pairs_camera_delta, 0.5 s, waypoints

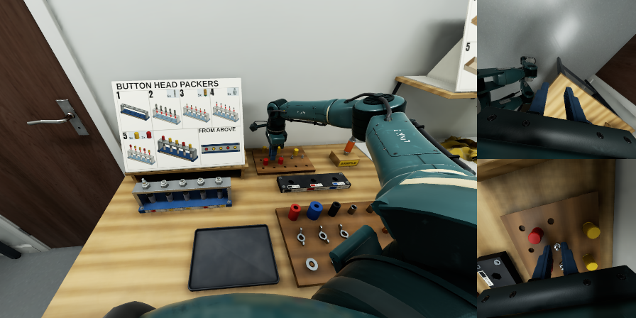R 144 -14 742, 2 77 63, -8 -63 77, 18. L -436 194 165, -1 78 63, -50 -55 67, 29. Base. Head -30 39. Camera 492, 0 -78 -63

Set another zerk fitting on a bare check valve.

R: position x=+0 y=+8 z=+7 rotation rx=+0.0 ry=-0.2 rz=+0.5 grip=-11 | L: rotation rx=-0.1 ry=+0.3 rz=-0.4 | base forward=+0 left=+0 turn_left=+0.0
